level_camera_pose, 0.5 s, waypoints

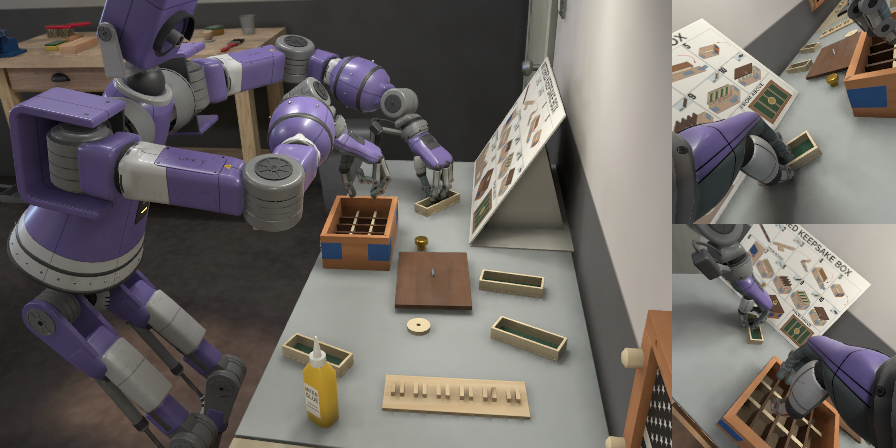R 22 544 1190, -3 100 0, 100 3 -1, 28, tips 15 26 125, 24 69 125, 7 69 125, -10 41 66. L 181 623 1318, 4 100 -4, -65 5 76, 1, tips 15 -38 125, 24 -53 125, 6 -54 125, -10 -40 66. Base. Camera 1507, -3 46 89, 100 6 0
R506636547497600500600503499028t500500500i500500500m500500500r500500500 L545656579504600496435505576001t500500500i500500500m500500500r500500500 B500500500

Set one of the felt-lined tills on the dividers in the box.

Rm500500501 L545651579503600496435505576000t502481493i498509497m500506496r500500495
